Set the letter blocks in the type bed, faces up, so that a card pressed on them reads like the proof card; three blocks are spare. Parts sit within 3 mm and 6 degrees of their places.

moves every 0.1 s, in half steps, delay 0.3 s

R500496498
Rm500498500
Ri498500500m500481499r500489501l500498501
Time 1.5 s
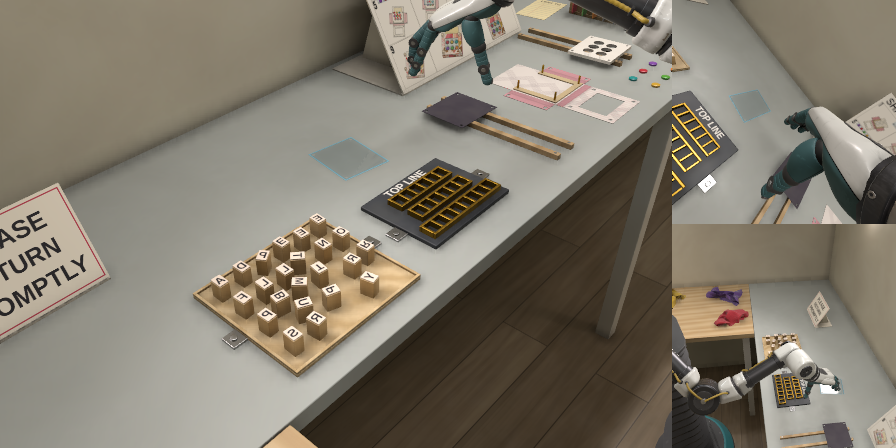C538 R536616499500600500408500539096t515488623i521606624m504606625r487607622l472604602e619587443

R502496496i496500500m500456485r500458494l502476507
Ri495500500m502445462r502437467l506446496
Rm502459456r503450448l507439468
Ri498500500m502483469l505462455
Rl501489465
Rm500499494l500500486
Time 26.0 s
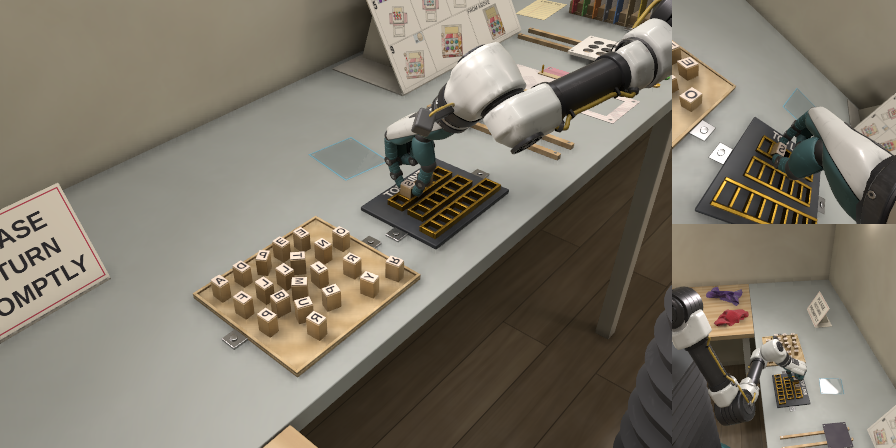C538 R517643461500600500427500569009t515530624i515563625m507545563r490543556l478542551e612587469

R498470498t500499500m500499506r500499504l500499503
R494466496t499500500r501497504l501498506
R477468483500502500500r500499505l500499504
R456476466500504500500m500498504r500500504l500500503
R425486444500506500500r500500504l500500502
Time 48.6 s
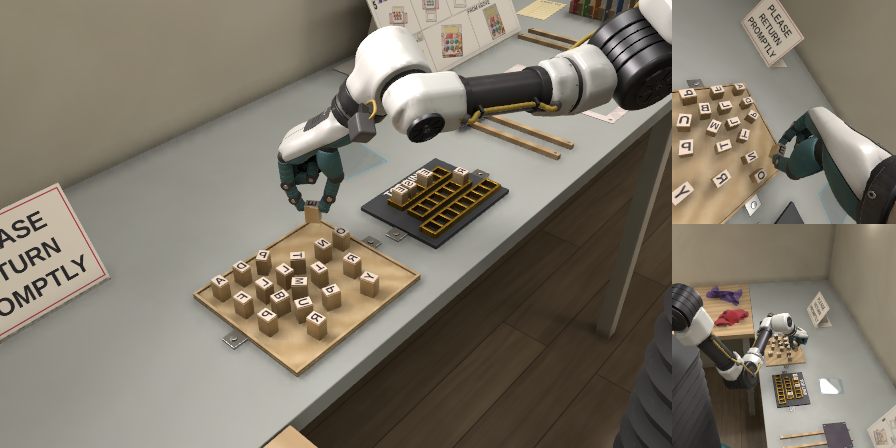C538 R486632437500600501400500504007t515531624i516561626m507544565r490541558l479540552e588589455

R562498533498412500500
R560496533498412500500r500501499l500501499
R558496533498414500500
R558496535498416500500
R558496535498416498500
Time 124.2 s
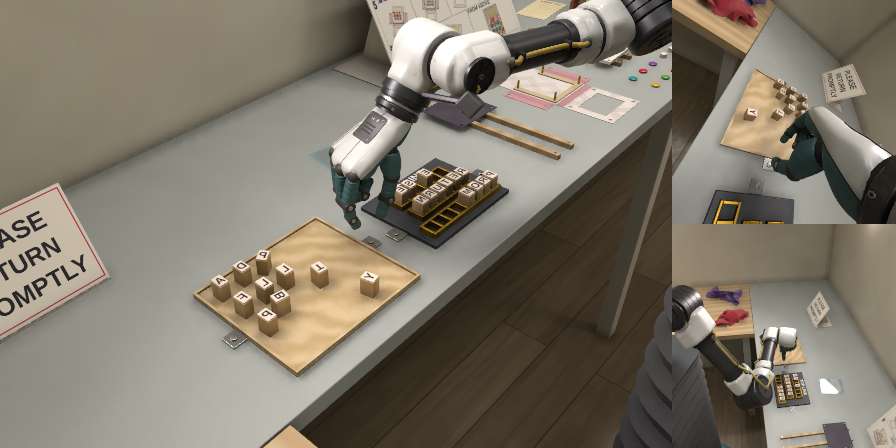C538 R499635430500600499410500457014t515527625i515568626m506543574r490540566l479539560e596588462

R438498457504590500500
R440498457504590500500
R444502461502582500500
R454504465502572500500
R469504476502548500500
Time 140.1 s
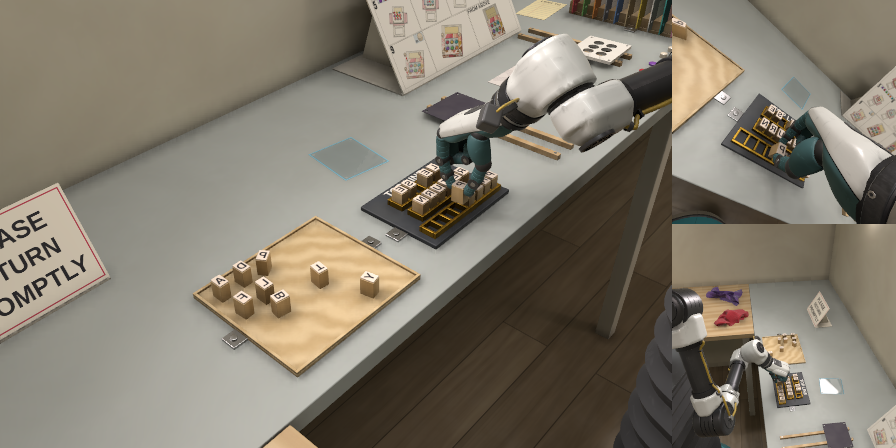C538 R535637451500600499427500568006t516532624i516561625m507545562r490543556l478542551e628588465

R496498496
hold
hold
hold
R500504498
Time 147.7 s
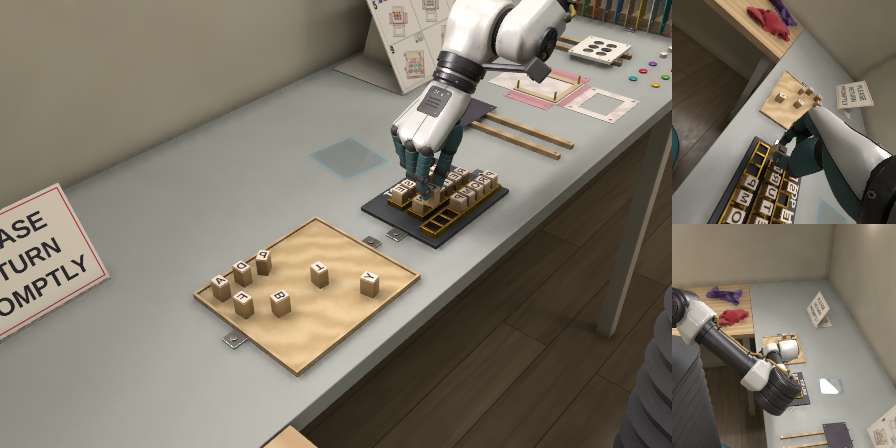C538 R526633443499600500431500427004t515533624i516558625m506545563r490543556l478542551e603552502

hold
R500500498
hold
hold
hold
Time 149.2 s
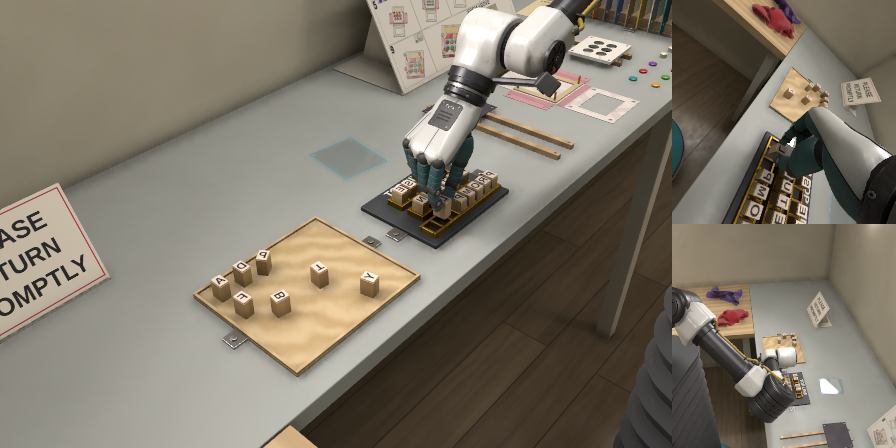C538 R527639443500600499431500428004t515533624i516558625m506545563r490543556l478542551e607559499

hold
hold
hold
R500502498
R500506498t501508498i501492498
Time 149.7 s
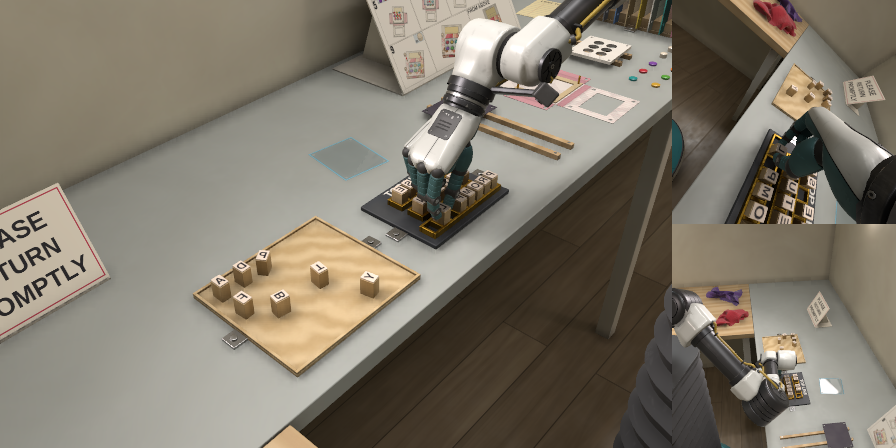C538 R527642444500600499431500428003t515534624i516558625m506545563r490543556l478542551e608562497

R500506498t500503499i500497499
Rt500499500i500501500
R500500498502502500500t500497500i500503500
R500498498t500495500i500505500
R500490498t500495500i499506500m500498503r500498504l500498504
R500480498t500497500i499504500m500499503l500499503
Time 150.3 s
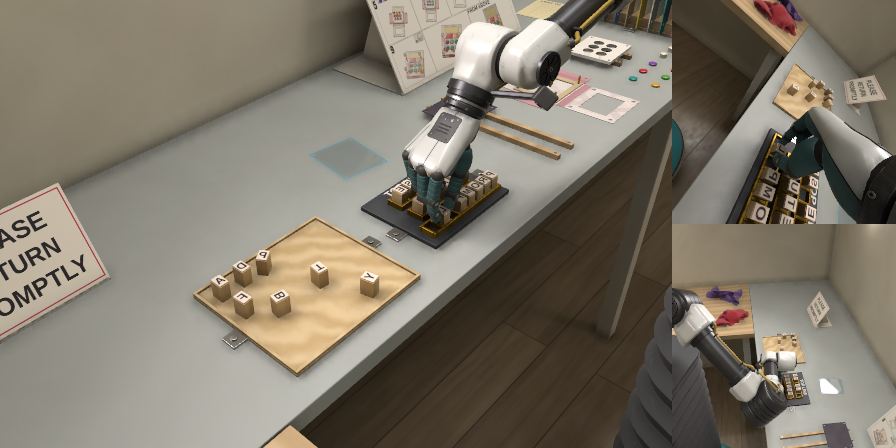C538 R528643444500600499431500428006t515532624i516560626m506545563r490543556l478542551e609564495

R498470496m500499507r500498507l501498505
R496466494500504500500t500499500i500502499r500500504l500500503
R485470487500516500500m500500503r500500504l500500503
R471476478500534500500i500501500m500500502l500500502
R452486463500554500500m500500502r500500502
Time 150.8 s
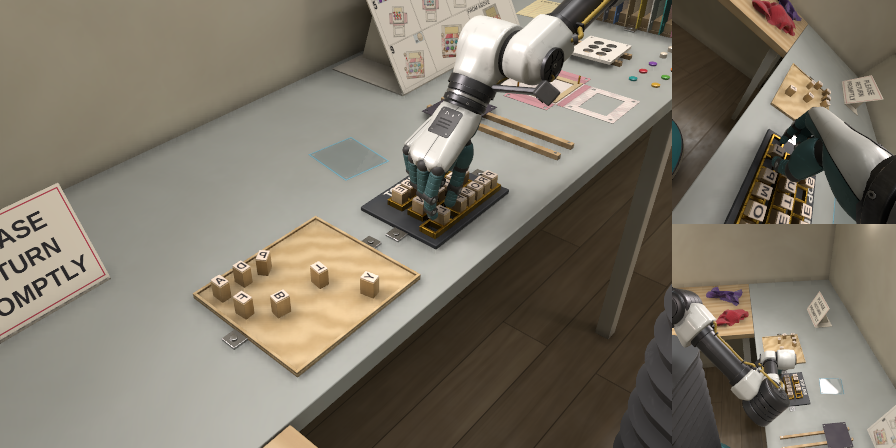C538 R527639443500600500430500428013t515527624i515566626m506543568r490541561l478540555e607559499

R438494455500570500500r500500502l501500501
R427498448500584500500m500500502l501500501
R421498446502590500500m500500502r500499501
R419498441502592500500m500500502l500499501
R417500439502594500500
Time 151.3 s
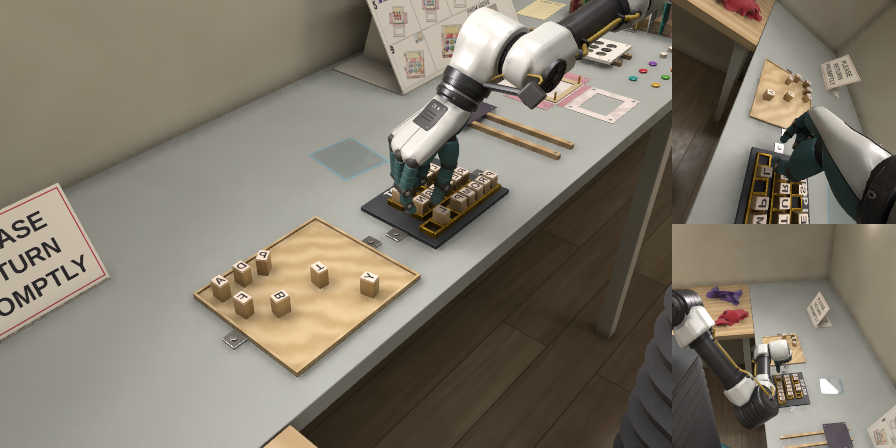C538 R517635437500600499408500461014t515527624i515568626m506543572r490541565l479540558e611582477

R419500439502596500500
R419500441502594500500
R427500446502586500500
R435504452502576500500
R454506465502554500500
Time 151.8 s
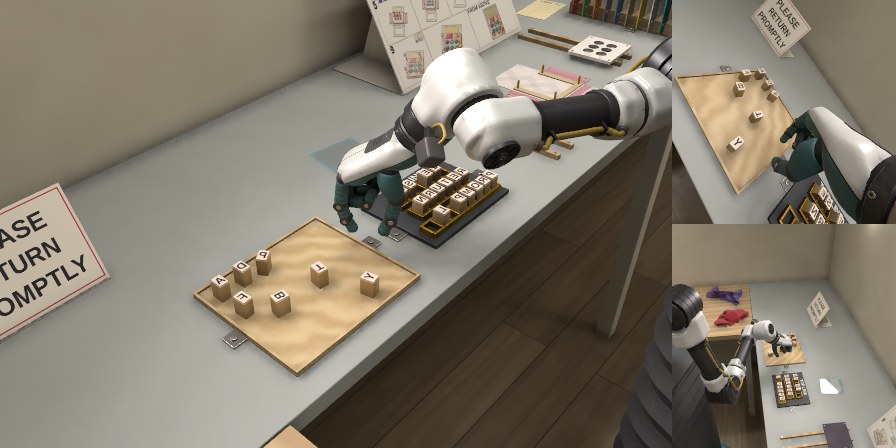C538 R498636423500600499408501539014t515527624i515568626m506543574r490540566l479539559e595595432

R475506481502532500500
R492502492
hold
hold
hold
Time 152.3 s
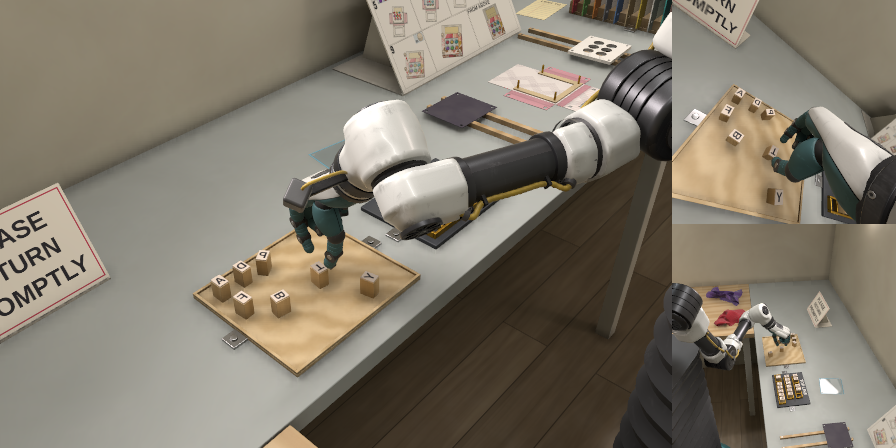C538 R485638415500600500437500577014t515527624i515568626m506543574r490540566l479539559e579588416

hold
hold
hold
R504496500
hold
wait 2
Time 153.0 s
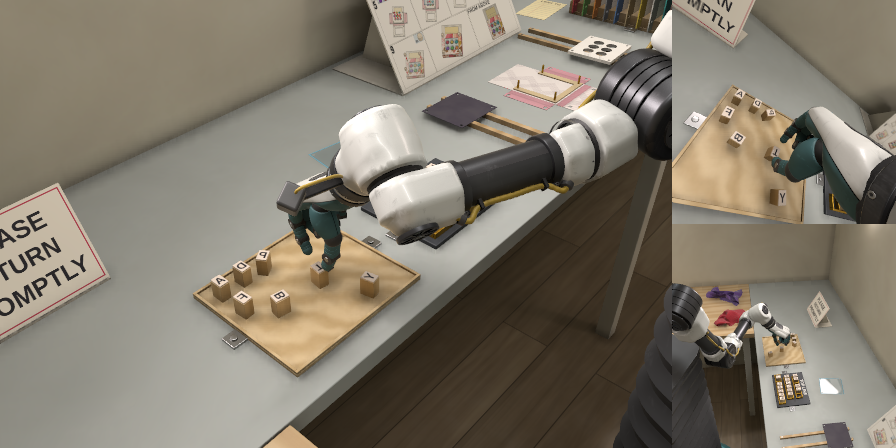C538 R485638414500600500437500577014t515527624i515568626m506543574r490540566l479539559e579588416

R502508500
R502516500
R502522500
R502518500
R502512500
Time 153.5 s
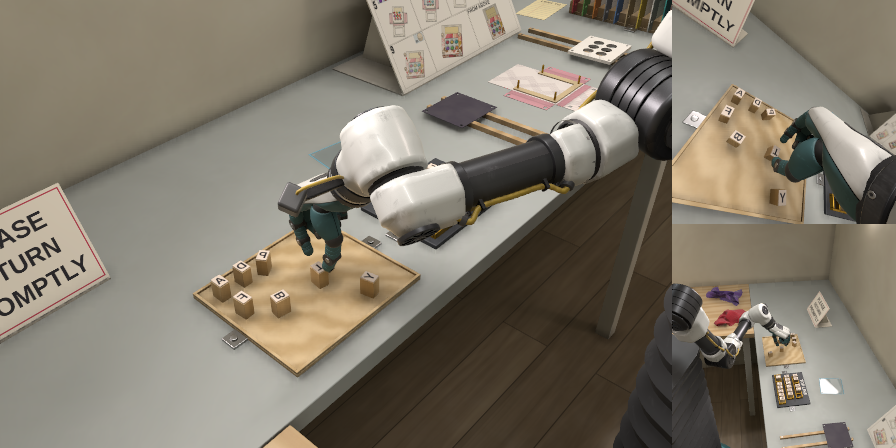C538 R485639415500600500437500577014t515527624i515568626m506543574r490540566l479539559e579589416

R502506498t500504500i500495500
R502502498
Rt500504500i500494500
Rt500503500i500494500
Rt500499500i500498499
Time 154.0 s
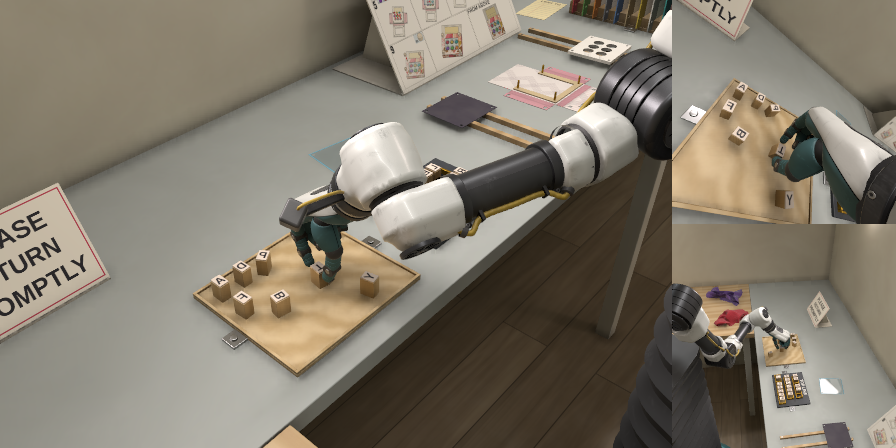C538 R485643415500600500437500577010t515529624i515564626m506543574r490540566l479539559e579588416

R504484500t501504499i501495498m500500499
R504470500t501509497i501492497m500500497r500500497l501500498
R502452500t501512497i501490497
R504446502500496500500m500500497r500500497l501501497
R507454512500478500500i502490497m500500497r500500497
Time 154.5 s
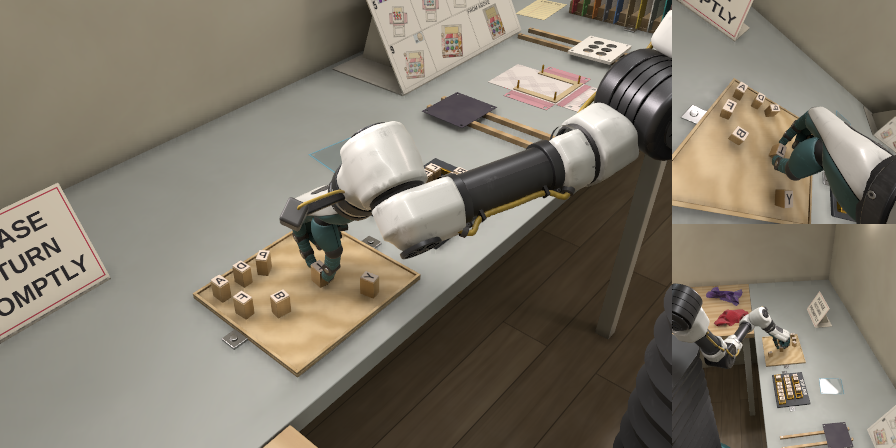C538 R485641415500600500437500577007t515530624i516561625m506543573r490540565l479539559e580589416

R513472525500460500500m500500497r500500497l500500498
R516486539500436500500m500500497r500500497l500500498
R519492547500420500500
R523496551500410502500m500500497r500501497l500501498
R525496549500408502500
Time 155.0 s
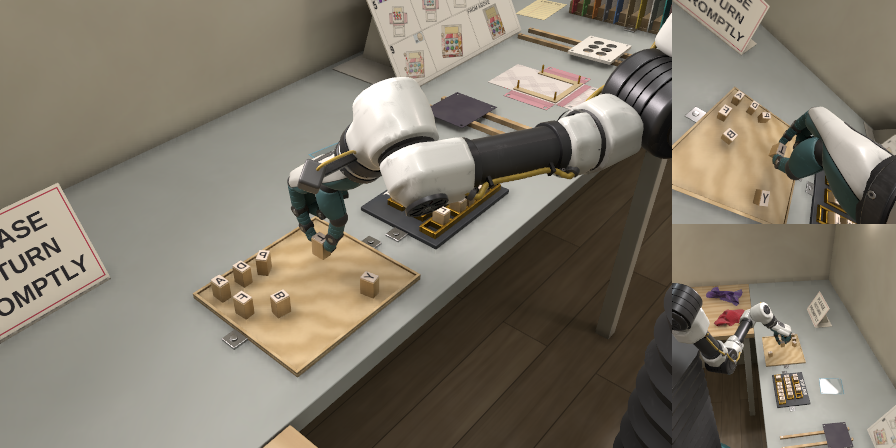C538 R487633419500600500420501560007t515531624i516561625m506544568r490540560l479540555e585592424

R529496548500406502500m500500497l500501498
R532496546500406500500r499501498l500501498
R536496542498406500500
R536496538498406500500m500501498
R540496536498406500500r500502499
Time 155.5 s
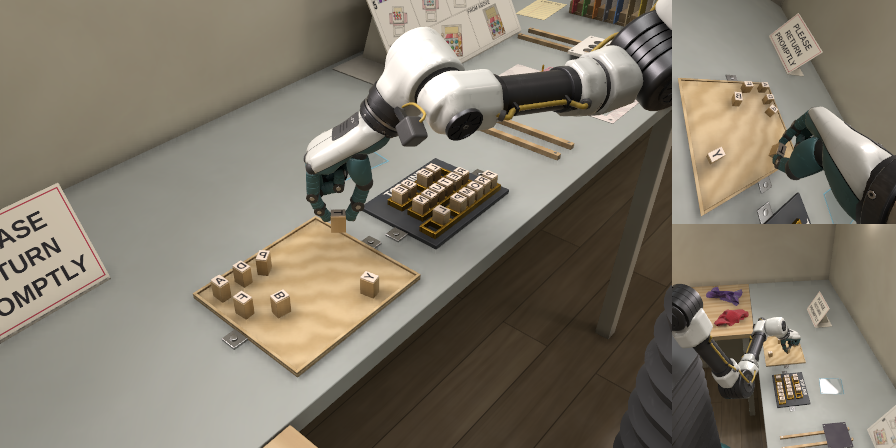C538 R493633432500600501401500485007t515531624i516561625m507544564r490541557l478541552e594590458

R544498532498406498500
R549496529498408498500
R551496527498408498500
R555496523500406500500
R557496519498406500500
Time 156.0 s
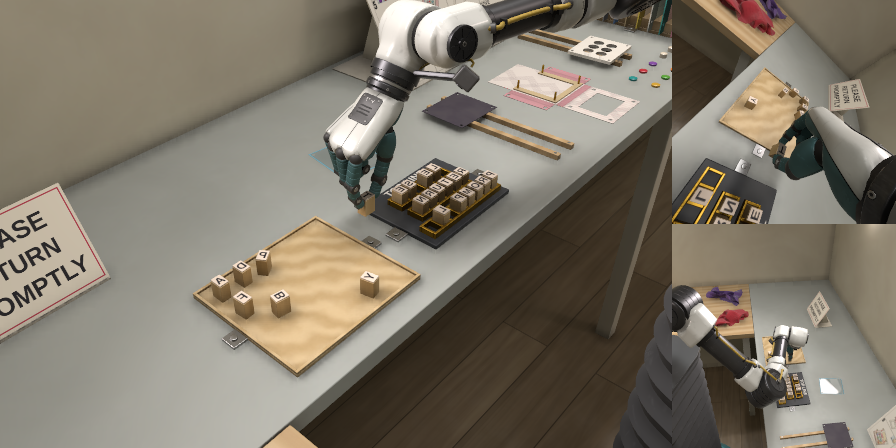C538 R503633440500600501442500419007t515531624i516561625m507545562r490543556l478541551e591570485

R561496515498406498500
R563496513500406496500
R566498510500406498500
R568498510500408498500
R560498509500420498500
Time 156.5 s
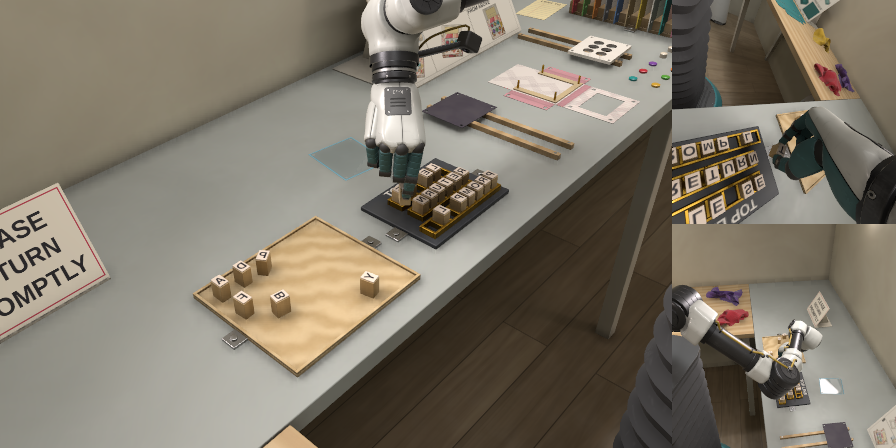C538 R518632445499600500517500401007t515531624i516561625m507545562r490543556l478541551e585565488

R548500505502436498500
R532510504502460498500
R518518501502480498500t502511497i501490497
R506520500502494498500
R502516498
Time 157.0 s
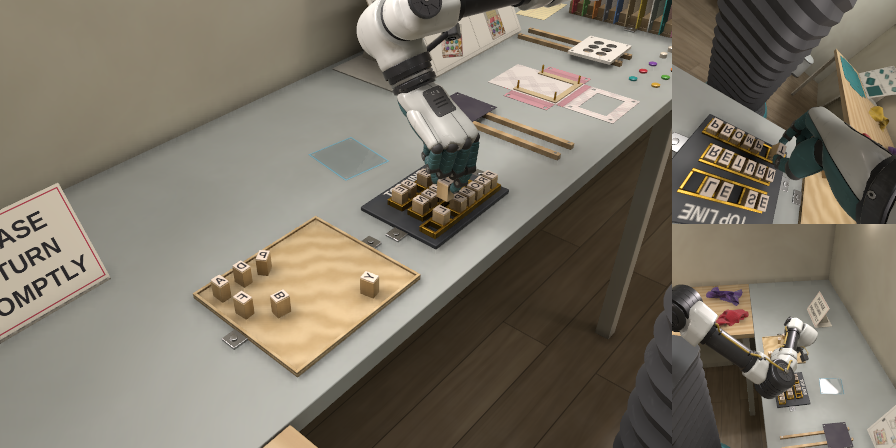C538 R531633447499600499571500430007t515531624i516561625m507545562r490543556l478541551e585570483

R500510498
R500502498
hold
hold
R500502498500498500500
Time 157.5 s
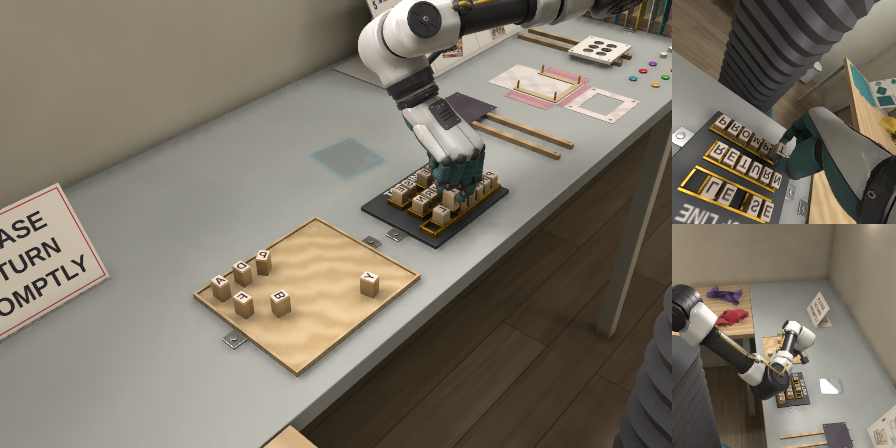C538 R531637447500600500573500431007t516531624i516561625m507545562r490543556l478541551e586573480

R500506500
R500510498
R502510498
R502512498
R502510500
R502506498
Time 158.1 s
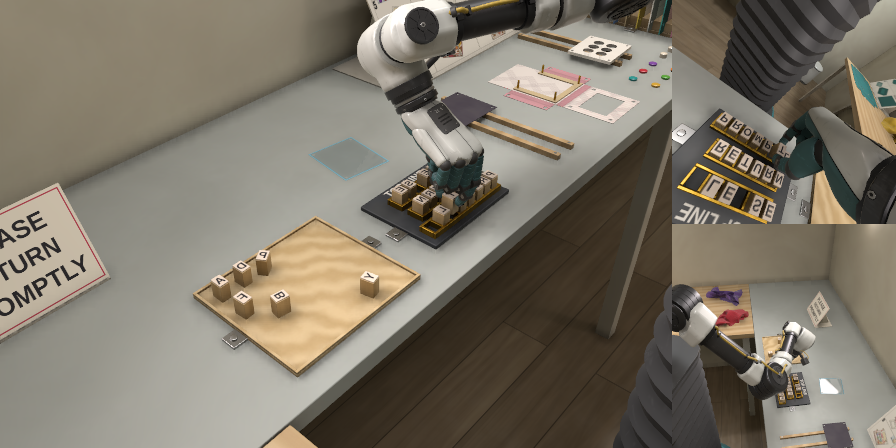C538 R531639447500600500573500432007t516531624i516561625m507545562r490543556l478541551e586575478

hold
R500498498
hold
hold
hold
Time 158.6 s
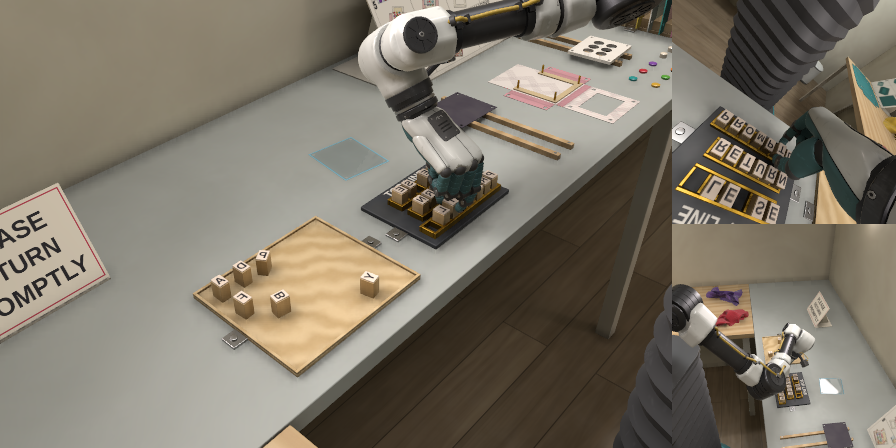C538 R531641447500600500573500432007t516531624i516561625m507545562r490543556l478541551e586576477

R502500498
R502504498t501508498i501492498
R502506498t500503499i500497499
R500504498t500499500i500501500
Rt500497500i500503500
R500496498t500497500i500503500
R500488498
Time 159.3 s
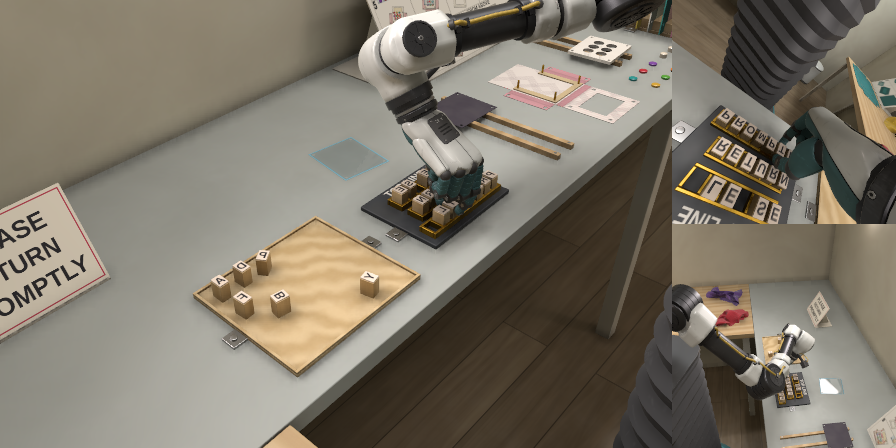C538 R531643447500600500573500432008t515530624i515562625m507545562r490543556l478541551e586577476

R500480498t500498500
R502472498t500499500i500501500m500499504r500499502l500499502
R500468498500504500500i500502500m500498507r500498506l500499503
R494470492500518500500m500499509r500499504l501497504
R489476483500534500500r500497504l501499505
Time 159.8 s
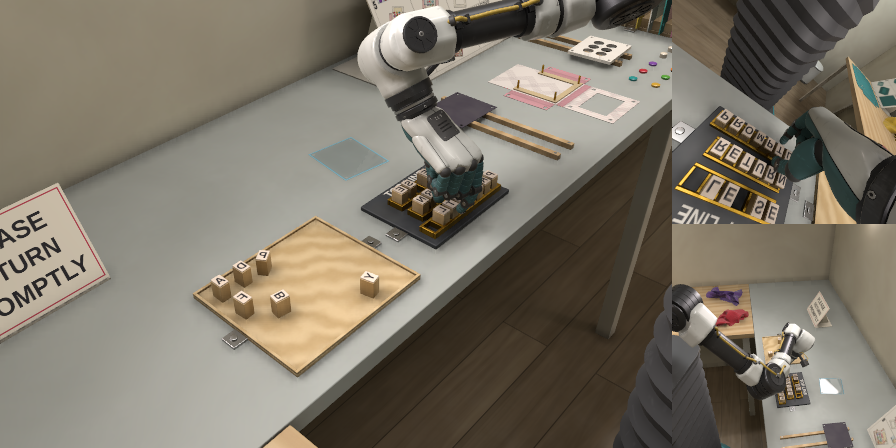C538 R531640447500600500573500432013t515527624i515566625m507544563r490543556l478541552e586575478

R481486473500558500500t500499500r500498504
R474492465500576500500m500500502l500500503
R470496460500588500500m500500502
R468498458498590500500r500500502l500500502
R468498458498592502500r500501501
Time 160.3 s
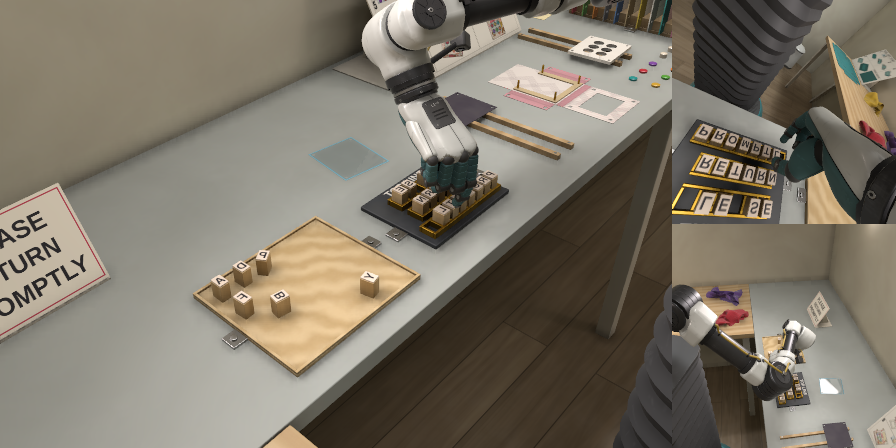C538 R528635443500600501545501411014t515527624i515568625m507543572r490539564l479539558e587569485

R468498456500592502500r500501501
R468498456500594502500r500501501
R468498456500594502500
R468496456500592502500
R468496454500594502500
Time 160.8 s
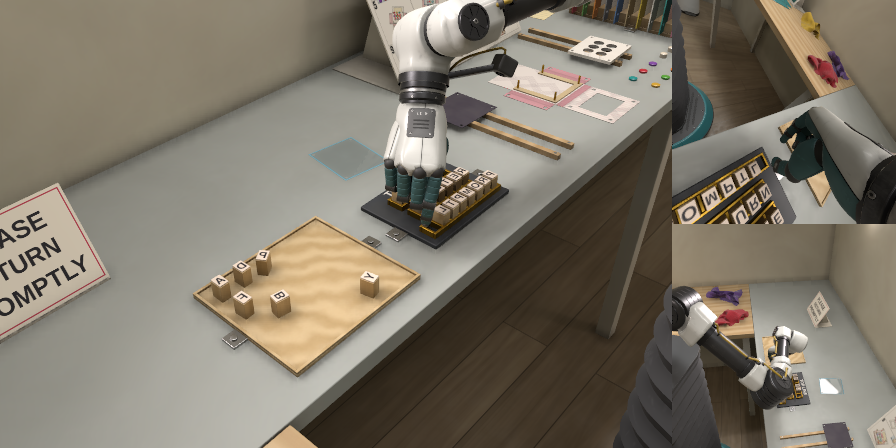C538 R520636433501600501469501405014t515526624i515567625m507543574r490540566l478539560e596570488

R466498454500594502500
R466498456502594502500
R466498456502594500500
R466498456502592500500
R466500456502592500500
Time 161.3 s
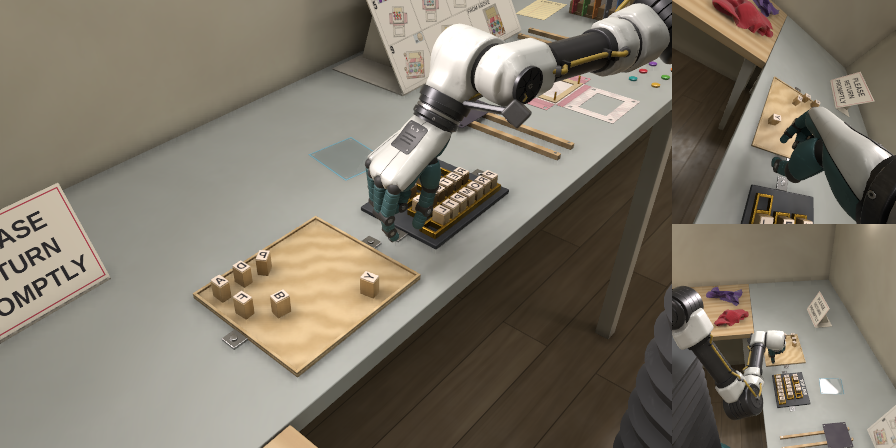C538 R512635423500600499411500455014t515526624i515568625m507543574r490540566l478539560e607590464

R468500458504592500500
R472504460504584500500
R476506465504574500500
R483508475502550500500
R491504485502528500500
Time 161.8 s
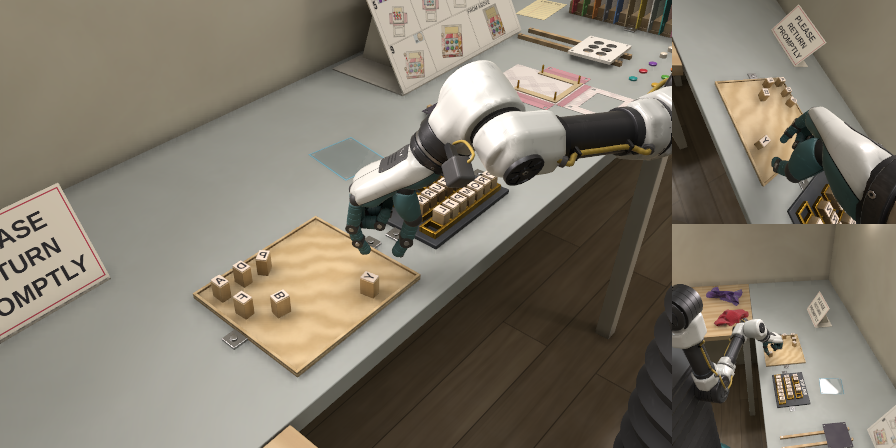C538 R504636413500600499404500529014t515526624i515567625m507543574r490540566l478539560e604597428

R498502494
hold
R504498498500500500500
hold
R502498498
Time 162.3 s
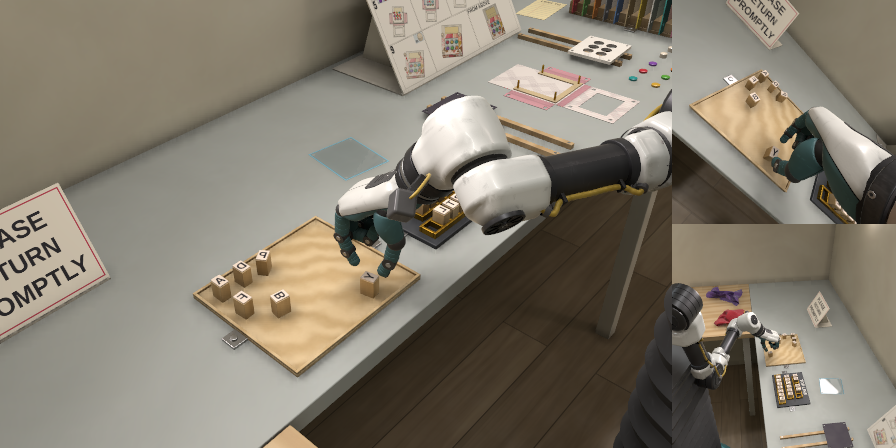C538 R501637410500600500414500552014t515526624i515567625m507543574r490540566l478539560e600596419

R500502498
R500512498
R502520498
R502522500
R502516500
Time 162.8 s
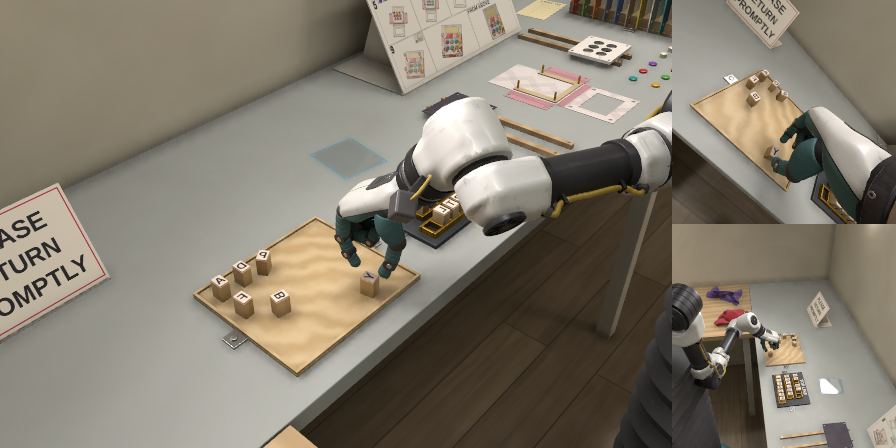C538 R501639410500600500414500552014t515526624i515567625m507543574r490540566l478539560e600596419

R502510498
R502504498t500509500i500495500
R502502498
Rt500504500i500495500
Rt500499500i500498499
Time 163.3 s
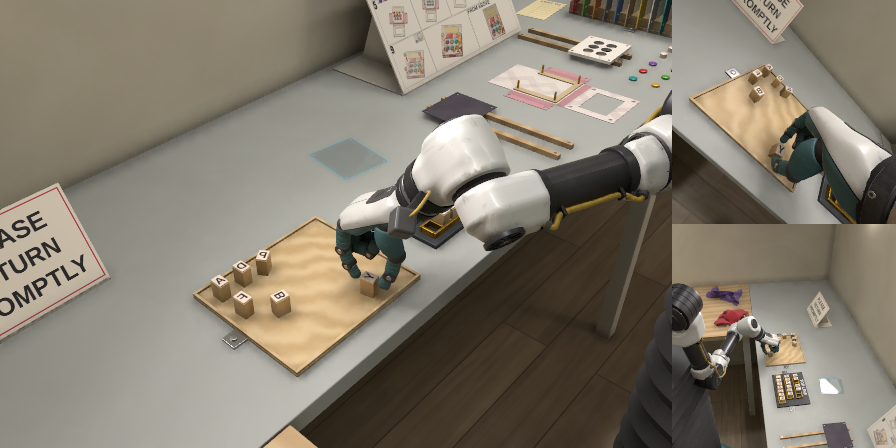C538 R502643410500600500414500552012t515528624i515567625m507543574r490540566l478539560e600596419

R500492498t501503499i501494498r500500499l500500499
R500478498t501509497i501491497m500500497r500500497l501500497
R500460500t501512496i501490497
R502446504500502500500t501511497m500500497r500500497l501501497
R505450520500504500500m500500497r500500497l501500497
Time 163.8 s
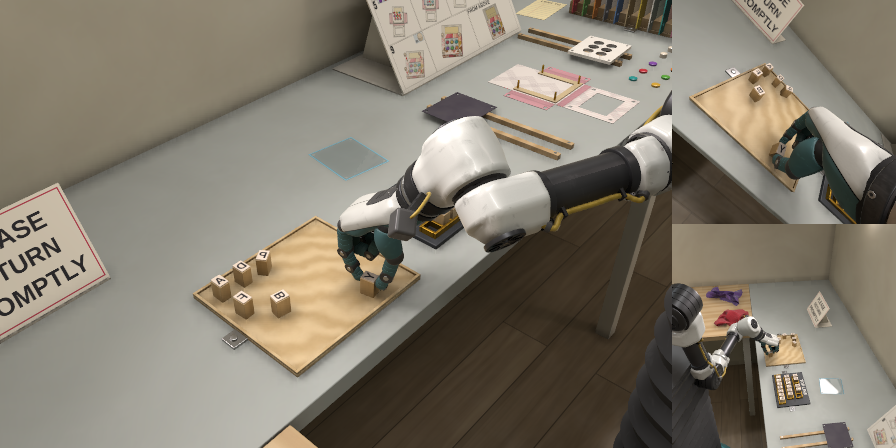C538 R501642410500600500414500552006t515532624i516562625m507543573r490540565l479539559e600596419

R509462549500506500500m500500497r500500497
R520480577500510500500t500509497m500500497r500500497l500500498
R531490600500514500500
R551496601500518500500m500500497r500501497l500500498
R573498590502518500500
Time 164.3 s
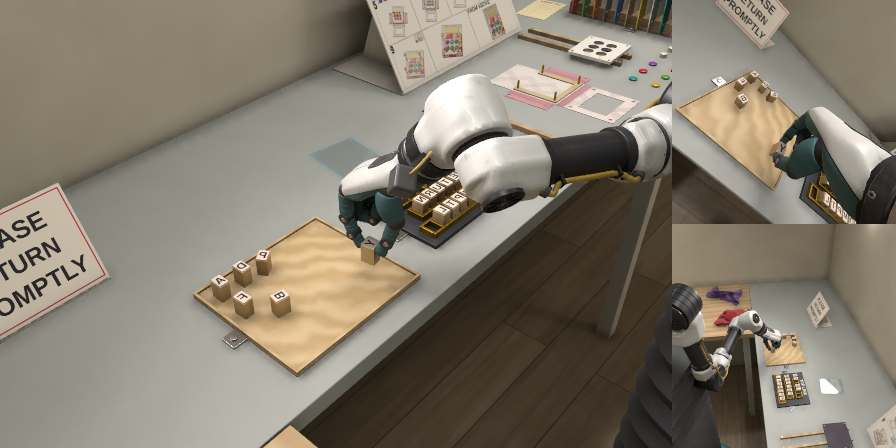C538 R503633418500600500417500555005t515533624i515562625m507543568r490540560l479540555e601596426

R585498563500516500500m500500497l500501498
R584500543500514500500
R565504526500512498500t501509498m500501498r499501499
R537514512
R514520503m499502499r499501499l500501499
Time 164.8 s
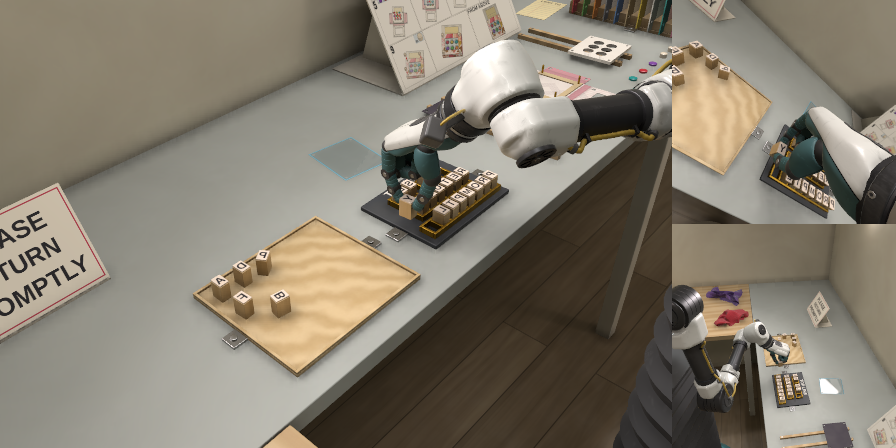C538 R520633438499600499425500566005t515533623i515562625m507543564r491541557l479541552e615596447

R502522498
R500514498
hold
hold
hold
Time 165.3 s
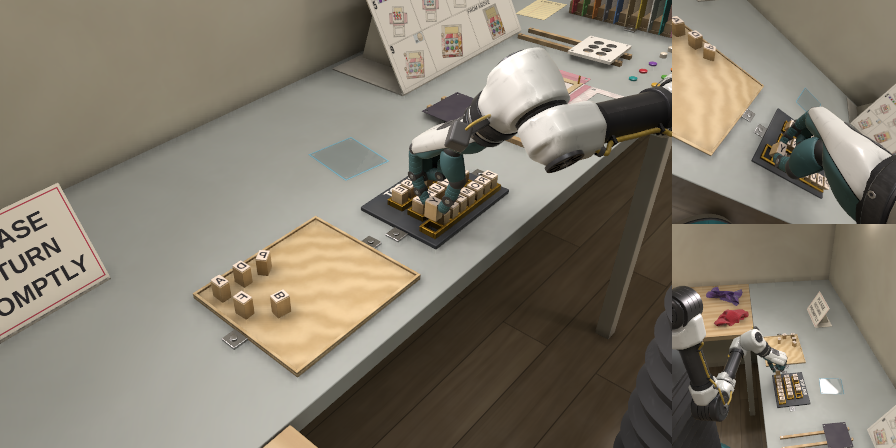C538 R525637440500600500427500568006t515533624i515562625m506545563r490542556l478542551e619595448

hold
R498498498
hold
hold
R498498496
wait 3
R502504498
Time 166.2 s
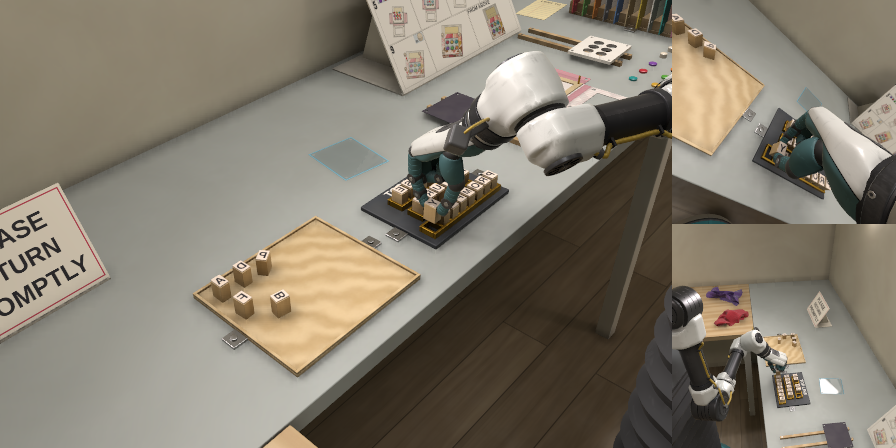C538 R524637440500600500427500568006t515533624i515562625m506545562r490542556l478542551e619595448

R504510498
R504514498
R502514498t501509497r500501500
R500514498
R500512500
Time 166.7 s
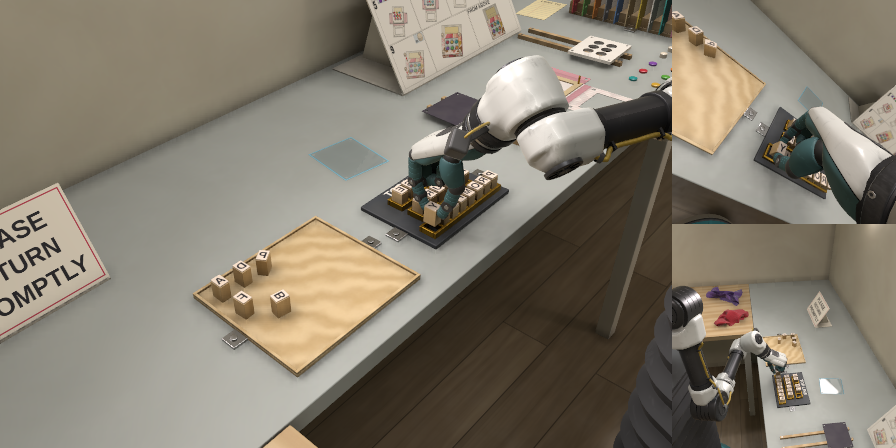C538 R525639440500600500427500568005t515533624i515562625m506545562r490542556l478542551e620595447

hold
hold
hold
R500502498
R500506498t501507498i501493498
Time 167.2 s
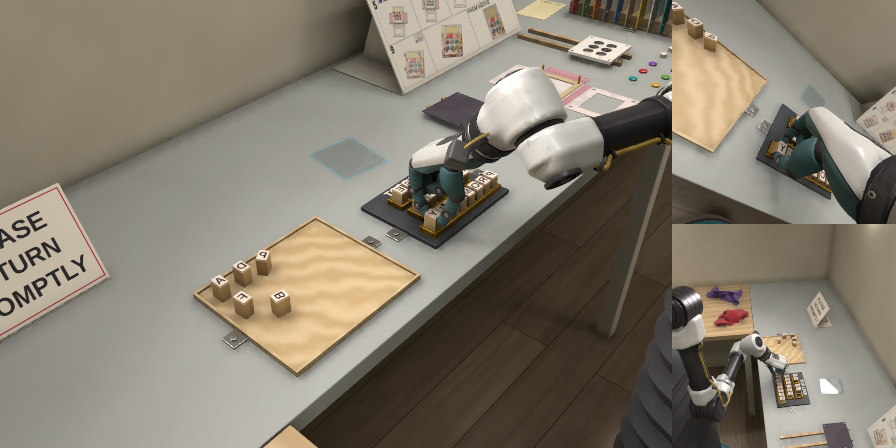C538 R525642440500600500427501568005t515534623i515562625m506545562r490543556l478542551e620595447

R500506498t500502500i500498500
R500502498t500499500i500501500
Rt500497500i500503500
R500498498t500497500i500503500
R500486498
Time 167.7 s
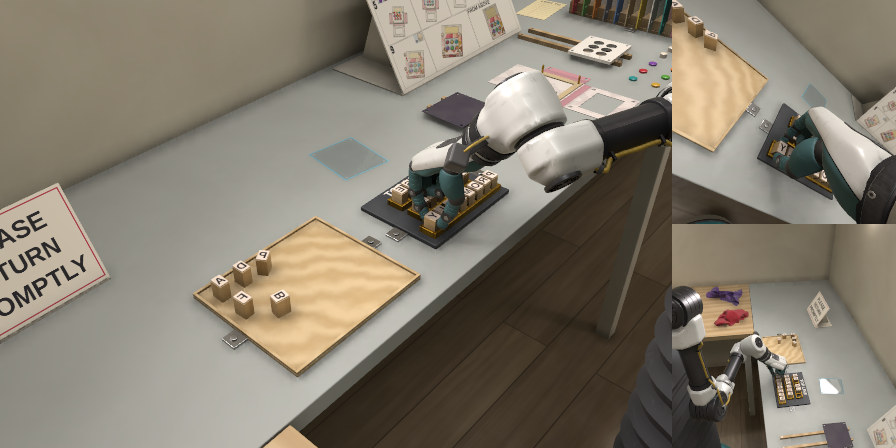C538 R525643440500600500427500568007t515533624i515563625m506545563r490543556l478542551e620596447

R498472498t500498500
R494456496t500497500m500501503r500498504l500499501
R486450491i500501500m500499505r500499504l501498505
R461452484m500498508r500498507l500499504
R433464474m500499505l500500504
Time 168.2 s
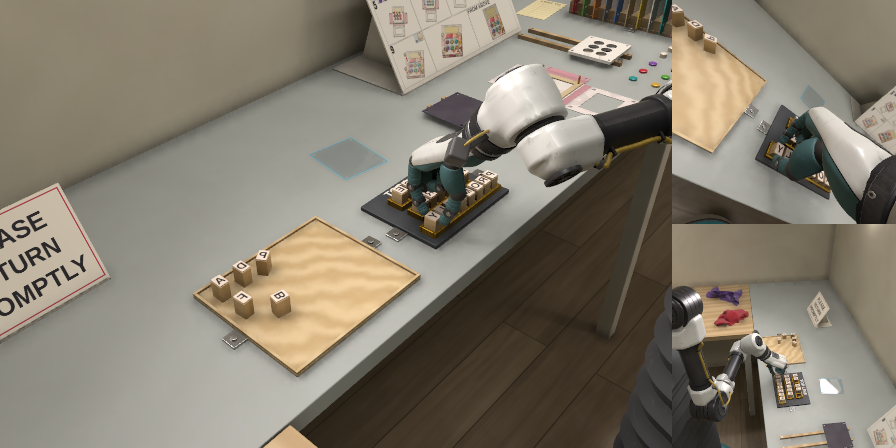C538 R525639440500600500427500568012t515529624i515566625m506546563r490542557l478542551e620595447

R406480465m500500502r500499505l500499504
R392492456t500499500m500500502r500500502
R382496453m500500502r500500502l501499503
R382496453t500499501m500500502
R382496455m500500502
